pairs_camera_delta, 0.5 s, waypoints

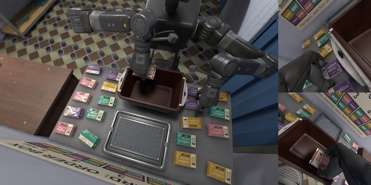R 30 -99 581, 13 10 99, -25 97 -7, 34, tips 16 14 124, 16 81 126, 6 45 63, -10 43 56, -22 42 51. L 296 49 630, 6 31 95, 20 -93 30, 46, tips 15 -5 125, 15 -89 126, 6 -44 74, -10 -40 66, -21 -39 59. Base. Camera 666, -4 -42 -90

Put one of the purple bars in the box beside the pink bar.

R: position x=+2 y=+26 z=+56 rotation rx=+0.6 ry=-2.1 rz=-0.2 grip=-15 thumb thumb_x=+2 thumb_y=+27 thumb_z=-5 index index_x=+2 index_y=-27 index_z=-5 middle middle_x=+0 middle_y=+0 middle_z=+0 ring ring_x=+0 ring_y=+0 ring_z=+0 little little_x=+0 little_y=+0 little_z=+0 | L: position x=+0 y=+6 z=+14 grip=+1 thumb thumb_x=-1 thumb_y=+0 thumb_z=+0 index index_x=+0 index_y=+0 index_z=+0 middle middle_x=+0 middle_y=+0 middle_z=-1 ring ring_x=+0 ring_y=+0 ring_z=+0 little little_x=+0 little_y=+0 little_z=+0 | base forward=+0 left=+0 turn_left=+0.0
